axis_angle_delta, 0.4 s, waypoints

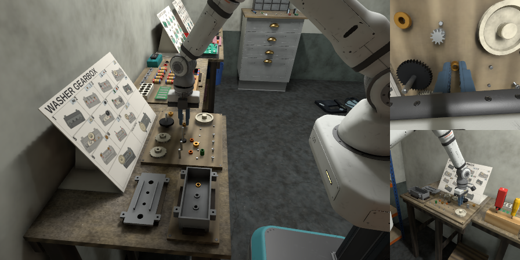R 594 -169 25, 0 0 -100, -100 -8 0, 13. Base. Camera 429 581 517, 13 -81 -57, -99 -17 1

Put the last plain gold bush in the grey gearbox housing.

position: -0.9 3.3 6.1; gripper: 0.8
base: 0.0 0.0 0.0
